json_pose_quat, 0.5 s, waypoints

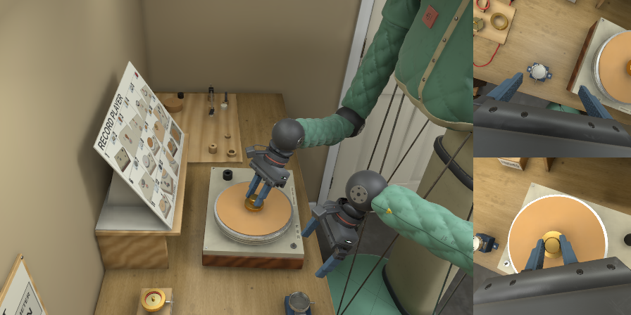R 612 98 971, 42 20 -88, 41 -91 -1, 30. L 516 335 1009, 42 -1 -91, -1 -100 0, 110. Base. Camera 826 932 1790, -15 -77 -62, -99 16 4
{"right": {"position": [0.612, 0.098, 0.971], "rotation": [0.056, -0.949, -0.204, -0.235], "gripper": 0.030}, "left": {"position": [0.516, 0.335, 1.009], "rotation": [0.002, 0.977, -0.003, 0.213], "gripper": 0.110}, "base": [0.000, 0.000, 0.000]}

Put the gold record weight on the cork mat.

{"right": {"position": [0.612, 0.098, 0.966], "rotation": [0.055, -0.949, -0.204, -0.235], "gripper": 0.045}}
